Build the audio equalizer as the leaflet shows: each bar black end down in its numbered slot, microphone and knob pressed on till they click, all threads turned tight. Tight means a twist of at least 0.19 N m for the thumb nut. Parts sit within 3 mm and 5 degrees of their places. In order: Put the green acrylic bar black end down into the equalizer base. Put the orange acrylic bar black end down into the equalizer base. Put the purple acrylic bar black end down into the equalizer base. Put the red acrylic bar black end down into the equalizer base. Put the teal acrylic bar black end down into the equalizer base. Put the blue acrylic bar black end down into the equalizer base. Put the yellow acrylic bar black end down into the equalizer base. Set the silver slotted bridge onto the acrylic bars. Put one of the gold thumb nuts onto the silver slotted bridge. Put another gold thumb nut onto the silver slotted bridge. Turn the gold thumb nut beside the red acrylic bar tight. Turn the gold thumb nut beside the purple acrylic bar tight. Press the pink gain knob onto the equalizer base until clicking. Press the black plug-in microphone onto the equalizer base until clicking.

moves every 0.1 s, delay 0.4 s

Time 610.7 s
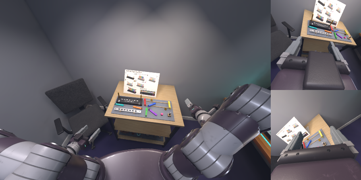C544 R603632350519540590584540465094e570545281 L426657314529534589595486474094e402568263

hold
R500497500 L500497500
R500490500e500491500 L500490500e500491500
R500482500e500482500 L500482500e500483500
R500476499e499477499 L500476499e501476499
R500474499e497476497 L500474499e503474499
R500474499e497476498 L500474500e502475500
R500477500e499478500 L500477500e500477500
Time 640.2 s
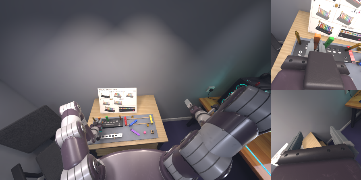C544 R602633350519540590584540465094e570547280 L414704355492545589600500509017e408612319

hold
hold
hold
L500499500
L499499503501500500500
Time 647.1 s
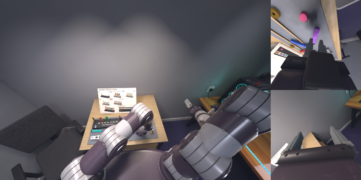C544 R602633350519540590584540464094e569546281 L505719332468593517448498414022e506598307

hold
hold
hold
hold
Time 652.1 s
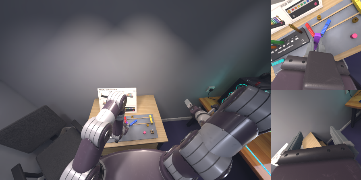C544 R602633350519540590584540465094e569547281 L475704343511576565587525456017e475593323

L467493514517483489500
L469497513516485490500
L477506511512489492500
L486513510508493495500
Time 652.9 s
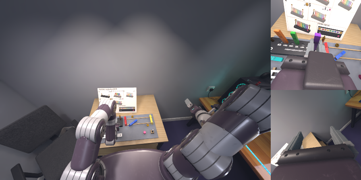C544 R602632350519540590584540465094e570546281 L451700355491539592600501509017e459613325

hold
L500500500
hold
hold
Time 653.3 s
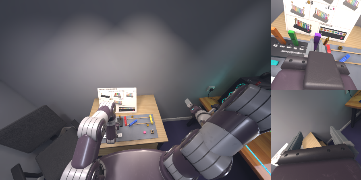C545 R602632350519540590584540465094e570546281 L450704360491538592599501510017e457616325

hold
L499499499
hold
L499499501
L500499503501500499500
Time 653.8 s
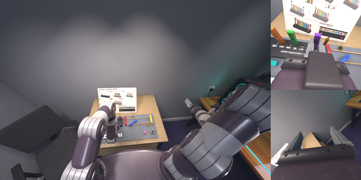C544 R602632350519540590584540465094e570546281 L450705360491539592600501510017e457616326

L500498504
L500498504501500500500
L499498505501500500500
L499499504
L500501503501500499500
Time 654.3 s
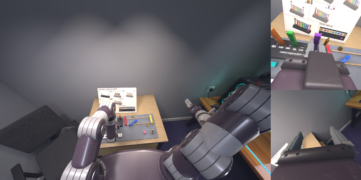C544 R602632350519540590584540465094e570546281 L450705361491538592600500510017e457616326

L500503501
L500504500
L499505499
L499504498
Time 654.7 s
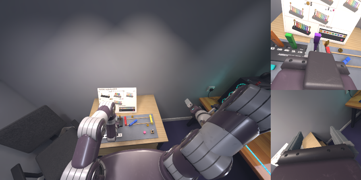C544 R602632350519540590584540465094e570546281 L450704364491537593600499510017e457616326

L499504498
L499505499
L499505499
L500504499
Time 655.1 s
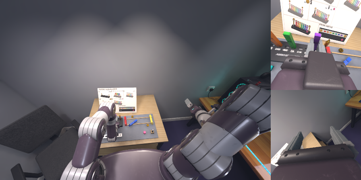C544 R602632350519540590584540465094e570546281 L450707364491537593600499510017e457619326

L500504499
L499504499
L499503498
hold
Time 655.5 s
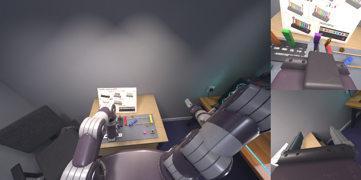C544 R602632350519540590584540465094e570546281 L450709364491537593600499510017e456620326

hold
L500500499500499500510
L500500499500499500505
L499500499500500500500
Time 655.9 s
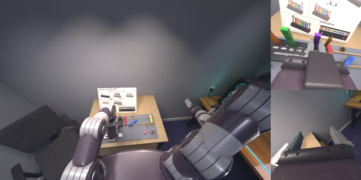C544 R602632350519540590584540465094e570546281 L450710364491536593600499510017e457622326

hold
L499499498
L501496490
L502492483
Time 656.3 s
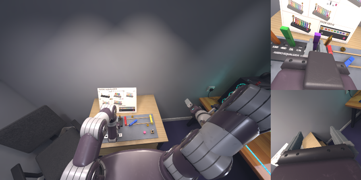C544 R602632350519540590584540465094e570546281 L450711364490536593599499511022e457623326

L502485484498500500500
L504479490496499499500
L512475495490499498500
L519476497483498498500
